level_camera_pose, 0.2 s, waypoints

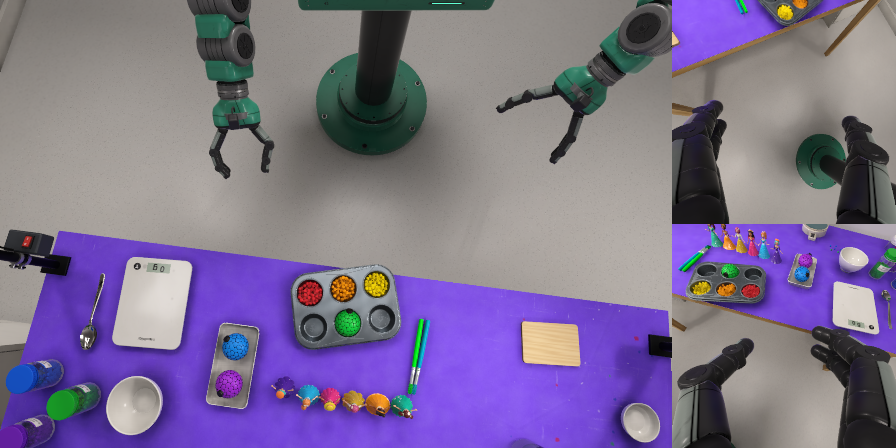R -196 796 306, 3 67 -74, -98 -13 -15, 64, tips 0 -43 146, 12 38 146, -12 38 146. L 403 749 368, -45 84 -32, -75 -15 65, 126, tips 0 75 145, 12 -74 147, -12 -74 147. Camera 1777, 0 97 22, 100 0 0
R451699326503567426402487485064t500500500i500500500m500500500 L601687342455584468425485565126t500500500i500500500m500500500

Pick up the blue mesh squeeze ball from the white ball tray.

R449703313499562422401486491071t500496499i500507500m500507500 L601687342455584468425484565126
